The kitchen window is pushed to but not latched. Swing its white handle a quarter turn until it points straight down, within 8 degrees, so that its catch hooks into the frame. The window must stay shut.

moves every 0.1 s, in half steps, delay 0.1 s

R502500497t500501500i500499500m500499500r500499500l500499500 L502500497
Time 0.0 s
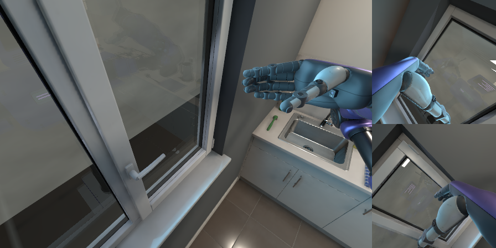C542 R557562355403517484486513598168t526481716i537682718m507683719r478684713l451681680e693623397 L420562236480532593598501520168t526518716i537318718m507317719r478316713l451319680e435624097

R497500493503500499500t500509501i500491501m500491500r500491500l500493504
R488506488507500497500t500512501i500486501m500488500r500488500l500492504
R470516480512498496500t500515501i500487500m500488500r500488500
R450528470519498493500t500513500i500489500m500488500r500488500l501493504
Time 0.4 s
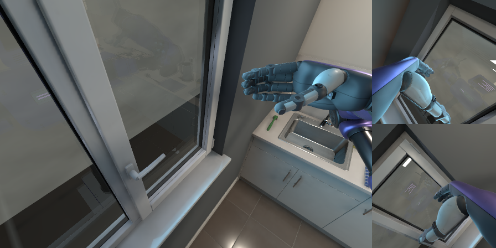C542 R554564353403520484485508599149t527494718i537668719m507671719r478672713l452670686e689623398 L420562236480532593598501520168t526518716i537318718m507317719r478316713l451319680e436624096

R436536463523498489500t500513500i500488500m500488500r500488500l500491504
R429540459527496486500t500513500i500487500m500488500r500488500l500489504
R427542458529496487500t500513500i500488500m500488500r500488500l500491503
R432542458529496487500t500512500i500488500m500488500r500488500l500489502e423504503
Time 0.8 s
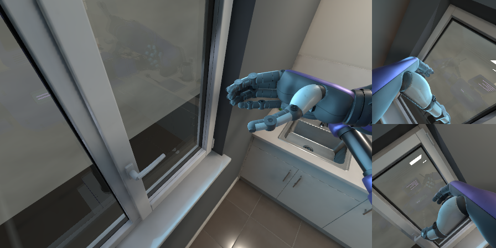C542 R538574346406533487483489598117t527511718i537652719m507656719r478656713l453654692e672620399 L420562236480532593598501521168t526518716i537318718m507317719r478316713l451319680e435624097

R435540460529496487500t500510500i500488500m500488500r500488500l499491499e430502499 L507496497
R437538464529496487500t500510500i500488500m500488500r500488500e429506497
R438538467529496487500t500510500i500488500m500488500r500488500e433506494
R440538468529496487500t500510500i500488500m500488500r500488500l499493499e440506494
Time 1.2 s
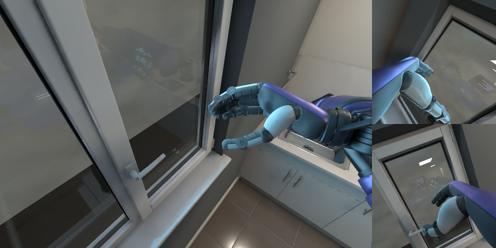C542 R524584339411545494478468592088t527524718i537637719m507640719r478641713l452645691e658616398 L420562236480532593598501521168t526518716i537318718m507317719r478316713l451319680e435624097

R444536473529496487500t500509500i500488500m500488500r500488500l500487500
R447534475529496487500t500509500i500488500m500488500r500488500l500487500
R450532474529496487500t500509500i500488500m500488500r500488500l500488500
R451532477529496487500t500509500i500488500m500488500r500488500l500488500
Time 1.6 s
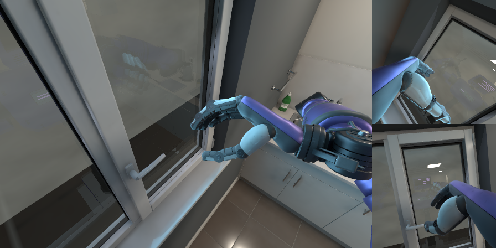C542 R513592335416554502472453583064t527534718i537623719m507627719r478627713l452631691e648614396 L420562236480532593598501521168t526518716i537318718m507317719r478316713l451319680e435624097

R453530481529496487500t500510500i500488500m500488500r500488500l500488500e468502495
R457530483531496488500t500510500i500488500m500488500r500488500l500488500
R460528485531494488500t500510500i500493500m500488500r500488500l500488500
R463528487529494487500t500511500i500494500m500495500r500495500l500490500
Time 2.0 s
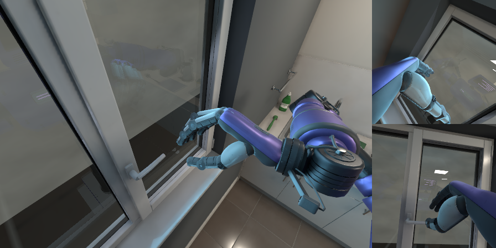C542 R502600333422561514464437569037t527546718i537608720m507611719r478611713l452616691e639610393 L420562236480532593598501521168t526518716i537318718m507317719r478316713l451319680e435624096

R464524490529496487500t500511500i500496500m500495500r500495500l500495500
R465524493528496489500t500500499i500498500m500499500l500498500e481500493
R469524493528496489500t500505498i500495499m500495499l500499500
R474522496529496487500t499504500i500499500m500498500
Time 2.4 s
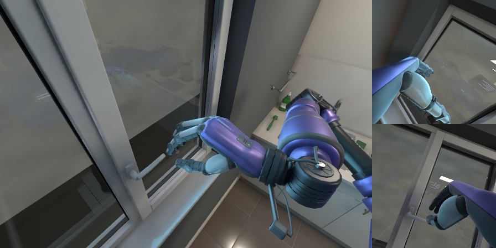C542 R494606332429565527455428552023t527555717i537604720m507605719r478605713l452608691e633606391 L420562236480532593598501521168t526518716i537318718m507317719r478316713l451319680e435624097

R479518499526494488500t500503501
R481514500522494490500t500502501i500502500
R487510502516496493500t500503499i500499499m500499499
R495506501509498496500t500502500i500501500m499500500
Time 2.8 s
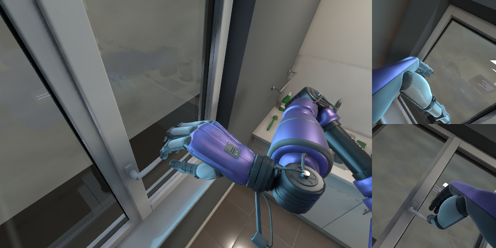C542 R489610333434565538446424536018t526559718i537603719m507603719r478604713l452608691e630603389 L420562236480532593598501521168t526518716i537318718m507317719r478316713l451319680e435624096

R498500499505498499500
hold
R504498498m501500500
Rm501500500
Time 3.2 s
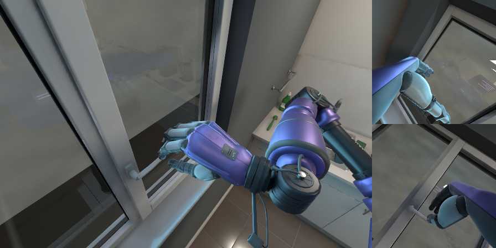C542 R488611334434564540445423533017t526560718i537603719m506603719r478604713l452608691e629603389 L420562236480532593598501520168t526518716i537318718m507317719r478316713l451319680e436624096

hold
hold
hold
R504496493
R504494493
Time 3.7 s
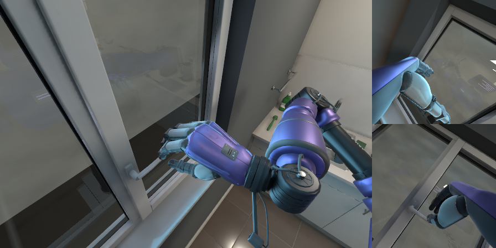C542 R488611334434564540445423533017t526560718i537603719m507603719r478604713l452608691e629603389 L420562236480532593598501520168t526518716i537318718m507317719r478316713l451319680e436624096

Re501508503
hold
hold
R492510502t500503500i500497500m500496500r500496500l500497500
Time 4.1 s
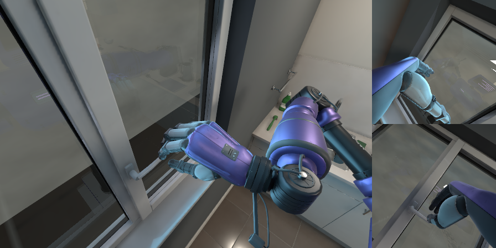C542 R488611333434564540445423533017t526560718i537603719m507603719r478604713l452608691e630602389 L420562236480532593598501520168t526518716i537318718m507317719r478316713l451319680e436624096

R479520508t500505500i500495500m500495500r500495500l500496500
R475524510i500495500m500495500r500495500l500495500
R477520507t500505500i500495500m500495500r500495500l500495500
R482518506t500504500i500495500m500495500r500495500l500495500 L504496498
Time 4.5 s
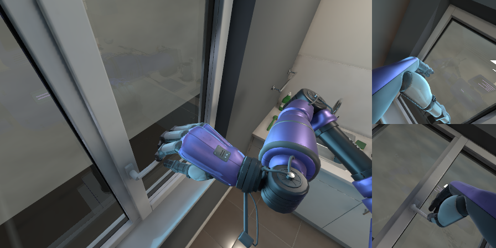C542 R483615336435564540445423533007t527565718i537598720m507598719r478599713l452603691e628605389 L420562236480532593598501521168t526518716i537318718m507317719r478316713l451319680e436624096

R486514503t500504500i500494500m500495500r500494500l500495500e495524504
R490508501t500504500i500495500m500496500l500495500
R493504503t500502500i500499500m500499500r500497500
R493504503t500506498i500496499m500498499
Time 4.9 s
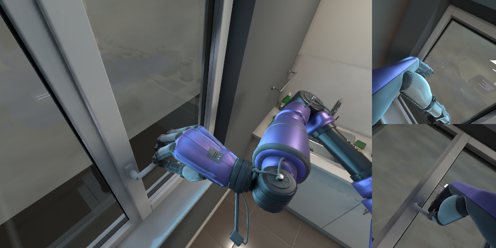C542 R480618337434564540445423533000t527570718i537592720m507592720r478593713l452596691e626607389 L420562236480532593598501520168t526518716i537318718m507317719r478316713l451319680e435624097

R495504501t501515495i499491497m500495498
R498502499t502522492i499487495m500493497
Rt502517494i499490496m500496498r500496500l500496500
Rt501509497i500495498m500499500
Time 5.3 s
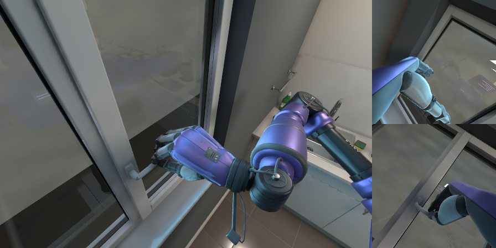C542 R479619338434564540445423533000t526573717i537591719m507589718r478592713l452595691e626608389 L420562236480532593598501520168t526518716i537318718m507317719r478316713l451319680e435624097

Rt501505499i500497499m500501501
R500500500499500502500t500503499
R499508502495502504500
R500518504490502508500
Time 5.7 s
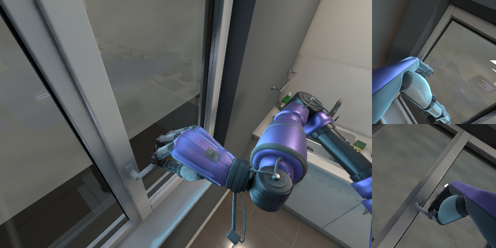C542 R479619338434564539445423534000t526572717i537592720m507589719r478588713l452592691e626609389 L420562236480532593598501520168t526518716i537318718m507317719r478316713l451319680e435624096

R499532506484502514500e500558512
R495546509479504520500e495574511
R491560506473504521500r500498499
R486574503470504519500
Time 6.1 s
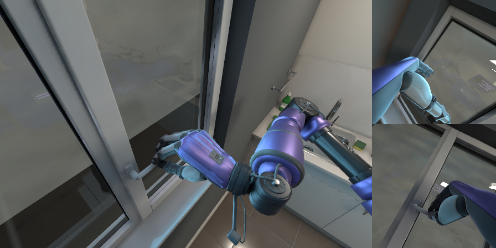C542 R480623338425558532459421546000t526572717i537592720m507595720r478591714l452592691e626620391 L421562235480532593598501520168t526518716i537318718m507317719r478316713l451319680e435624096

R482572498467504520500
R478570494467504520500e476594497
R474564489468504518500e475588492
R471560487469504516500e471586487
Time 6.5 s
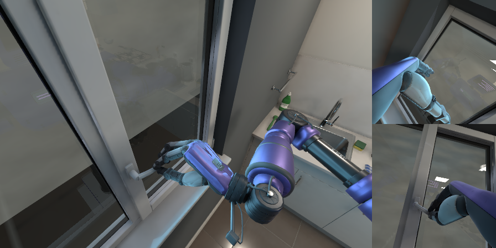C542 R479630337417550523473426562000t526573717i537592720m507595720r478589714l452592691e624633392 L421562236480532593598501520168t526518716i537318718m507317719r478316713l451319680e435624097

R468556483468504518500e468584483
R466556479468502518500e467584477
R462552477469502516500e466584475
R460548473469502516500e468580476
